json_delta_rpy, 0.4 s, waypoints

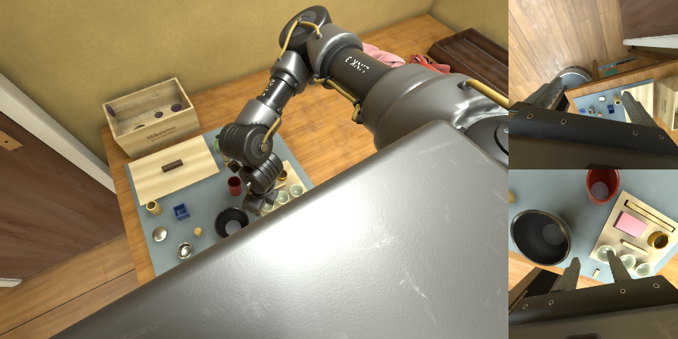R 298 -159 93, 0 0 -100, 57 -82 0, 50. L 411 371 318, 0 0 -100, 84 -54 0, 110. Base. Head -30 62. Camera 106 -31 740, 41 -23 -88, -50 -87 0

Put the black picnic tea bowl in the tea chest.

{"right": {"position": {"x": -5.5, "y": 86.7, "z": 20.6}, "rotation": {"roll": 0.2, "pitch": 0.1, "yaw": -24.1}}, "left": {"position": {"x": -0.1, "y": -0.2, "z": 0.1}}}
